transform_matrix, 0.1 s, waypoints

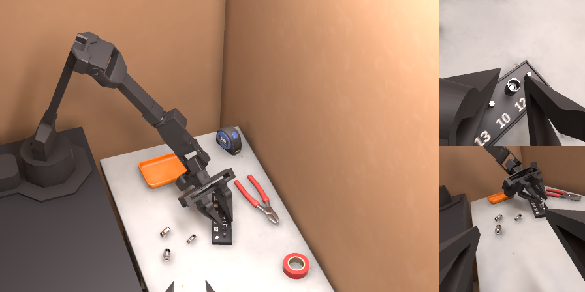R 261 -40 916, 34 94 -10, 94 -33 7, 66. L 423 163 839, 26 -68 -68, -94 -34 -2, 25. Camera -40 -870 2215, 28 65 -70, 93 -36 3
right matrix: -0.027 0.940 0.339 0.261 0.118 -0.334 0.935 -0.040 0.993 0.065 -0.102 0.916; gripper: 0.066
left matrix: 0.219 -0.942 0.255 0.423 -0.647 -0.336 -0.684 0.163 0.730 -0.016 -0.683 0.839; gripper: 0.025

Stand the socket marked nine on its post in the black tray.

left matrix: 0.222 -0.941 0.256 0.423 -0.645 -0.339 -0.685 0.163 0.731 -0.013 -0.682 0.831
